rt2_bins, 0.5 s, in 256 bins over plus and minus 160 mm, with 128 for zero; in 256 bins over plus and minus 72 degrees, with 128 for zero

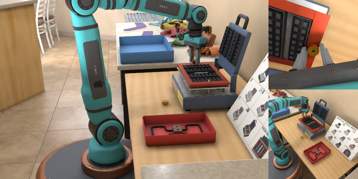R 401 330 139, 0 -1 -100, -81 59 -1, 34. Camera 764 -1367 639, -35 87 -35, 93 36 -3

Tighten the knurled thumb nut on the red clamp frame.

0 128 128 128 128 128 230 177
